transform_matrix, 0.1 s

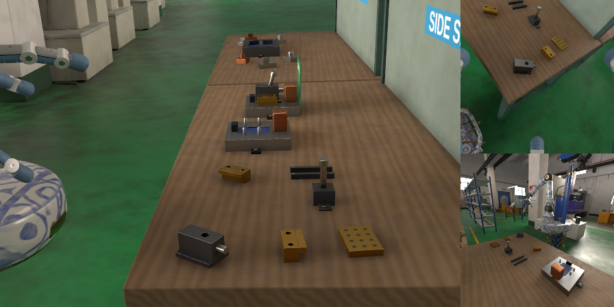R 321 -136 289, 62 57 -54, 62 -78 -11, 142, tips 0 -82 147, 71 41 147, -71 41 147. Base. Camera 626 -722 449, -13 93 -35, 99 12 -5
matrix: 0.479 0.616 0.625 0.321 0.262 -0.780 0.568 -0.136 0.837 -0.108 -0.536 0.289; gripper: 0.142; thumb: 0.000 -0.082 0.147; index: 0.071 0.041 0.147; middle: -0.071 0.041 0.147
base: 0.000 0.000 0.000

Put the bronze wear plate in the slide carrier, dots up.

matrix: 0.614 0.484 0.624 0.367 0.095 -0.830 0.550 -0.093 0.784 -0.279 -0.555 0.293
